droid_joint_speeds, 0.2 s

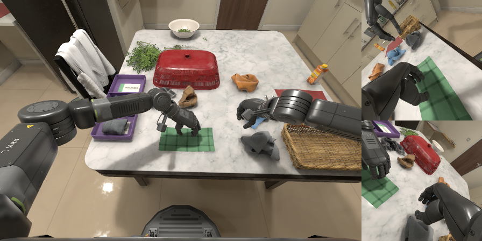R joints 75 66 -90 122 46 -56 56, 442 -243 145, 0 0 -100, 98 21 0, 26, tips 15 27 124, 21 68 125, 4 68 125, -13 68 122, -28 70 110. L joints 70 21 -93 79 97 -46 -44, 449 -27 46, 0 0 -100, 3 100 0, 35, tips 15 -22 124, 21 -72 125, 4 -72 125, -13 -73 122, -28 -75 110. Torso joints 318. Base. Head 0 52. Camera 79 -2 641, 60 0 -80, 0 -100 0

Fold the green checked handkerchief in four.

[0.00, 0.00, 0.00, 0.00, 0.00, 0.00, 0.00, 0.73, 0.000, 0.000, 0.000, 0.000, 0.000, 0.000, 0.000, 0.000, 0.000, 0.000, 0.000, 0.000, 0.000, 0.000, 0.000, -0.11, -0.03, 0.01, -0.09, 0.00, 0.04, -0.13, 0.63, 0.000, 0.000, 0.000, 0.000, 0.000, 0.000, 0.000, 0.000, 0.000, 0.000, 0.000, 0.000, 0.000, 0.000, 0.000, 0.000, 0.000, 0.000, 0.00, 0.00, 0.00]
